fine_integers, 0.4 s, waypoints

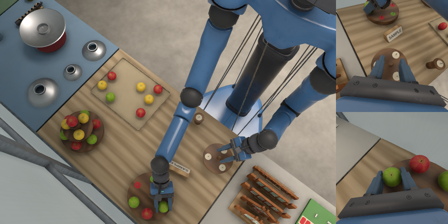R 756 31 52, 53 50 -69, 69 -72 1, 47. L 428 98 133, 52 -43 -73, -63 -77 0, 40. Base. Camera 760 60 1373, -26 -21 -94, -62 78 0
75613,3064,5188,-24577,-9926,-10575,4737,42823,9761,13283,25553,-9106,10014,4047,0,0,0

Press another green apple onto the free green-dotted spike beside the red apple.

75630,3059,5453,-24651,-9853,-10452,4113,42871,9703,13336,25545,-9187,10022,4047,5,0,-5
